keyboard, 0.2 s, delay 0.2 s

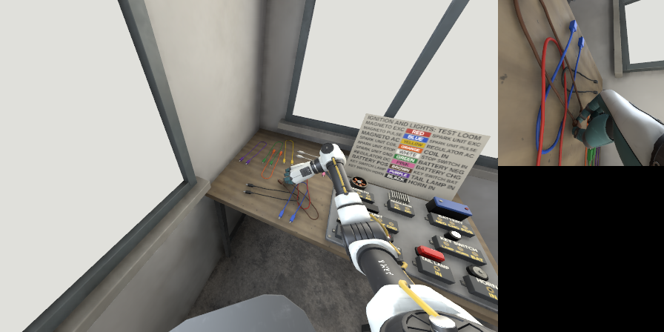R 196 578 537, -32 79 53, -85 0 -52, 0, tips 15 35 124, 16 58 127, 6 44 73, -10 40 65, -21 39 59. Base. Camera 592, 1 67 74, 100 -1 0

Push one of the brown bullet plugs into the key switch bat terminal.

> x1 middle 0 0 -2 ring 0 0 -2 little 0 -1 -1
